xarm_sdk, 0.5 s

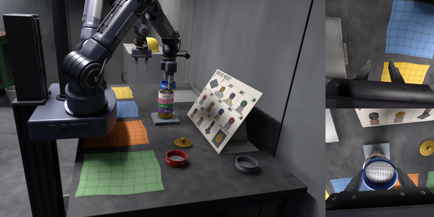R 440 93 203, 0 0 -100, 1 -100 0, 79. L 346 382 211, 0 -1 -100, -100 -1 0, 44. Base. Camera 133 -1077 552, 22 90 -37, 97 -22 5
right.set_servo_cartesian([440.4, 92.8, 203.4, 179.9, -0.1, 0.4])
right.set_gripper_position(610)
left.set_servo_cartesian([346.0, 382.3, 211.5, 180.0, -0.5, -89.5])
left.set_gripper_position(340)
base.move(0.0, 0.0, 0.0)

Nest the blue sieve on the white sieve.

right.set_servo_cartesian([438.1, 103.7, 190.3, 180.2, -0.1, 0.5])
right.set_gripper_position(426)
left.set_servo_cartesian([346.0, 381.8, 211.6, 180.0, -0.5, -89.5])
base.move(-0.2, 0.0, 0.0)
